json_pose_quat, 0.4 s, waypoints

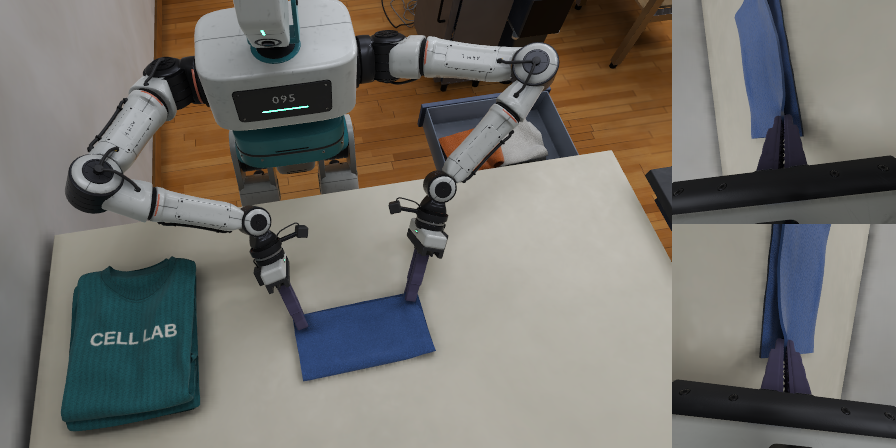R 541 -35 829, 68 25 -69, 71 1 71, 3. L 516 222 828, 67 -32 -67, -71 -1 -70, 3. Base. Camera 842 17 1871, -46 5 -89, 15 99 -2
{"right": {"position": [0.541, -0.035, 0.829], "rotation": [0.187, 0.613, 0.684, 0.348], "gripper": 0.003}, "left": {"position": [0.516, 0.222, 0.828], "rotation": [0.159, -0.605, 0.686, -0.371], "gripper": 0.003}, "base": [0.000, 0.000, 0.000]}

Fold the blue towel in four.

{"right": {"position": [0.540, -0.035, 0.831], "rotation": [0.188, 0.612, 0.684, 0.350], "gripper": 0.000}, "left": {"position": [0.515, 0.223, 0.830], "rotation": [0.161, -0.604, 0.685, -0.375], "gripper": 0.000}, "base": [0.000, 0.000, -0.001]}
